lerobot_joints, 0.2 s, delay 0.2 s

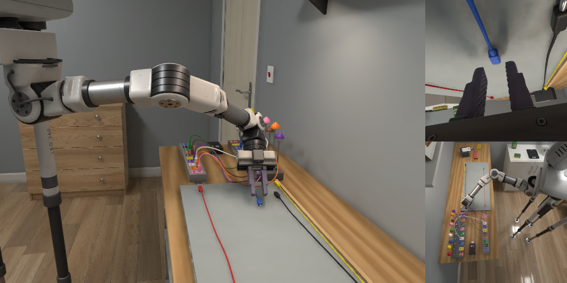R joints 5 102 -120 76 -98 100 -38, 816 127 53, 18 -68 -71, 97 25 0, 24. Torso joints 640. Base. Camera 837 -734 442, -18 95 -28, 98 19 3
{"j1.pos": 4.9, "j2.pos": 101.5, "j3.pos": -120.3, "j4.pos": 75.8, "j5.pos": -97.9, "j6.pos": 100.0, "j7.pos": -37.6, "grip.pos": 22, "t1.pos": 639.8, "forward.pos": 0.0, "left.pos": 0.0, "turn_left.pos": 0.0}

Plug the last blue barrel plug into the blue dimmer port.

{"j1.pos": 5.0, "j2.pos": 100.4, "j3.pos": -121.0, "j4.pos": 75.2, "j5.pos": -98.7, "j6.pos": 99.0, "j7.pos": -37.3, "grip.pos": 22, "t1.pos": 639.8, "forward.pos": 0.0, "left.pos": 0.1, "turn_left.pos": 0.0}
